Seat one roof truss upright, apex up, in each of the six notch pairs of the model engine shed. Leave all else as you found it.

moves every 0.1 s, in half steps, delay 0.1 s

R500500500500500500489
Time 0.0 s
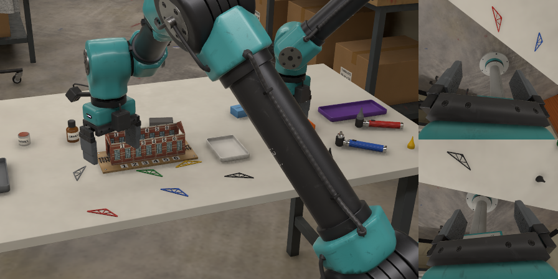C526 R551656587499600500573500569094 L454649530500600500572500569094

R482500505496502501500 L507510510500508500500
R455500512489508503473 L519526526500522500497
R425500522479512506500 L535544545500538500500
R397498531470514510470 L547558560500554500500
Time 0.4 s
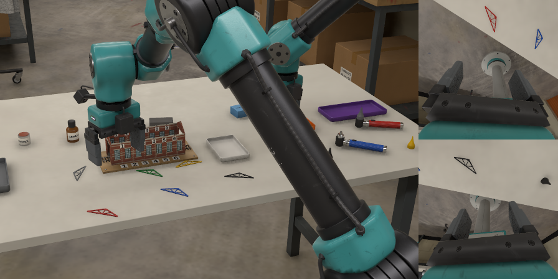C526 R545656589498600495575505566070 L457652534500600500580500560091

R380500534464514515500 L553570569500562500500
R374498532463512520473 L556572573500564500496
R374496532463506527500 L556572573500564500500
R375496535463502533482 L555570574502562501500
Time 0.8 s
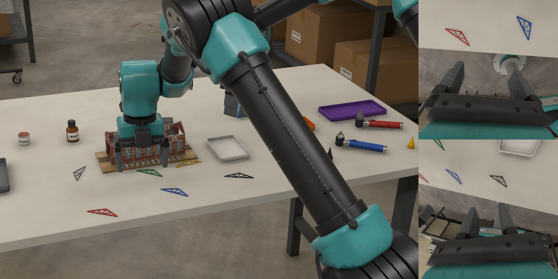C526 R522656595487595473579527555038 L467666547500600500597500524087

R377496535464500539500 L556570573502562501500
R382494534467496542500 L555570570500562500500
R400494529474494540500 L545558559500552500500
R425496522480496532500 L533542543500536500500
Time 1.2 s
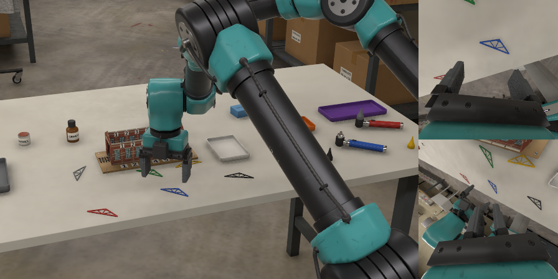C526 R495654603463578449566560544020 L479681563500600500597500476087

R456496514488498521500 L520524525502522501500
R482500505 L507510510
hold
hold
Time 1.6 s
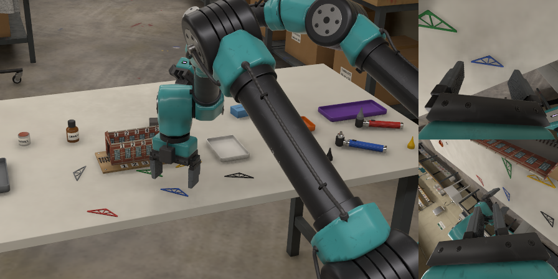C526 R484654606453565441554574539020 L484687570500600500591500458087

hold
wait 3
L499518498
L497536495
L497538497499500498500
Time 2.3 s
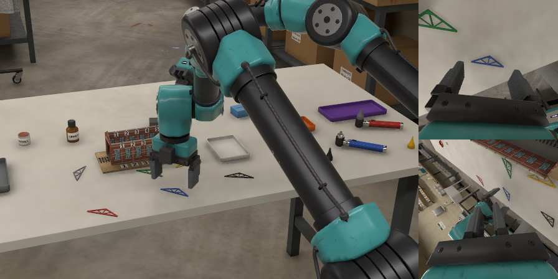C526 R484654606453565441554574539020 L484689569500600500591500458087

L499530498
L500520500
L500514500
L500508500
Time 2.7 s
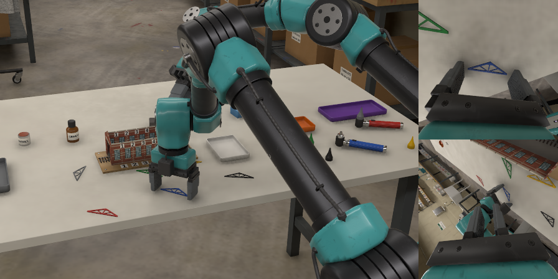C526 R484654606453565441554574539020 L484695569501600500591499458087

hold
L500504500500498500500
hold
hold
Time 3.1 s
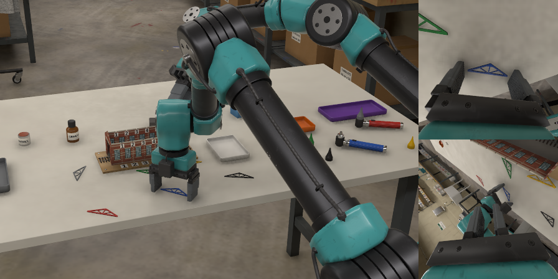C526 R484654606453565441554574539020 L483696569500600500591500459087

L500504500500500500485
hold
hold
hold
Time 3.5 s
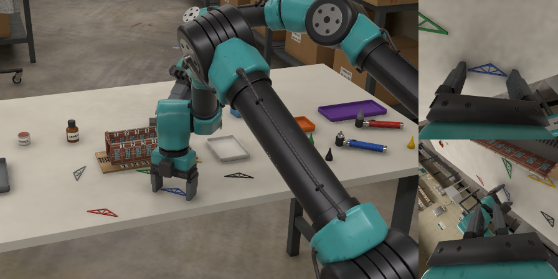C526 R484654606453565441554574539020 L483696569500600500591500459076

hold
hold
L502480501500500500496
L500456506501500496500
L495440526504498485500
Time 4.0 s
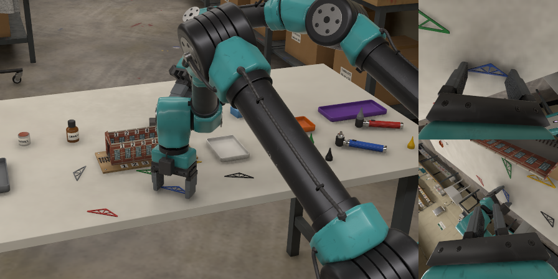C526 R484654606453565441554574539020 L484695569500600500591500459075

L488436542508496471500
L485440552513498464500
L487450552519500462500
L487454550525504464500
